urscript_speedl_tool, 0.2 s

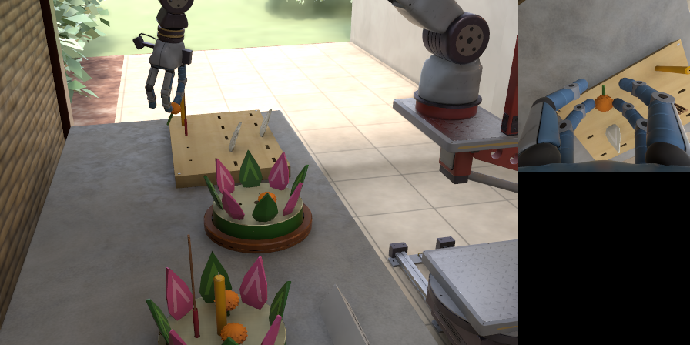R -227 409 1278, -17 98 8, 31 -3 95, 44, tips 18 -30 146, 18 30 146, -18 21 150, -18 -22 150. Base. Camera 1379, -1 43 90, 100 2 0

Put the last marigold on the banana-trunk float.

speedl(in_tool([-0.139, -0.126, -0.172, -0.11, -0.09, -0.97]), a=5)
rq_move(165)
set_thumb([0.000, 0.000, 0.000])
set_index([0.000, 0.000, 0.000])
set_middle([0.000, 0.000, 0.000])
set_ring([0.000, 0.000, 0.000])
set_base([0.000, 0.000, 0.00])
